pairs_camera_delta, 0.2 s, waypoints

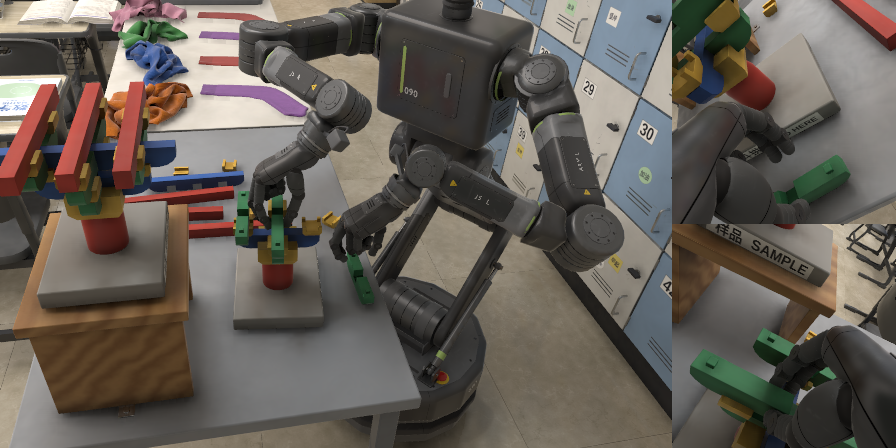R -101 -7 979, -6 91 42, -99 -1 -13, 15, tips 15 31 124, 24 61 125, 6 61 126, -10 43 56, -22 42 51. L 43 54 1114, -6 80 59, 97 -9 21, 43, tips 15 -18 124, 24 -76 125, 6 -76 125, -10 -40 66, -22 -39 59. Base. Camera 1571, 5 -80 -60

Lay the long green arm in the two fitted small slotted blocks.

R: position x=+0 y=+1 z=+1 rotation rx=-0.4 ry=+0.5 rz=-0.6 grip=+2 thumb thumb_x=+0 thumb_y=-1 thumb_z=+0 index index_x=+0 index_y=+1 index_z=+0 middle middle_x=+0 middle_y=+1 middle_z=+0 ring ring_x=+0 ring_y=-1 ring_z=+0 little little_x=+1 little_y=+0 little_z=+1 | L: position x=-2 y=+29 z=+21 rotation rx=-0.1 ry=+0.1 rz=-0.1 grip=-25 thumb thumb_x=+0 thumb_y=-13 thumb_z=+0 index index_x=+0 index_y=+14 index_z=+0 middle middle_x=+0 middle_y=+15 middle_z=+0 ring ring_x=+0 ring_y=+0 ring_z=-1 little little_x=+0 little_y=+0 little_z=+0 | base forward=+0 left=+0 turn_left=+0.0
